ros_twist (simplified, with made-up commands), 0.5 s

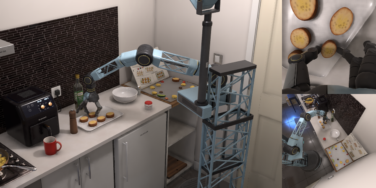R 601 699 40, 0 0 -100, 76 65 0, 47, tips 0 -37 176, 30 110 168, 0 33 178, -30 111 167. Camera -1778 1578 1354, 80 -43 -42, -48 -88 0

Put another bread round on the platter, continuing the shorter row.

twist: {linear: {x: -0.001, y: 0.001, z: -0.004}, angular: {x: 0.00, y: 0.00, z: 0.00}}
gripper: {position: 0.032}
thumb: {thumb_x: 0.000, thumb_y: 0.000, thumb_z: 0.000}
index: {index_x: 0.000, index_y: 0.000, index_z: 0.000}
middle: {middle_x: 0.000, middle_y: 0.000, middle_z: 0.000}
ring: {ring_x: 0.000, ring_y: 0.000, ring_z: 0.000}
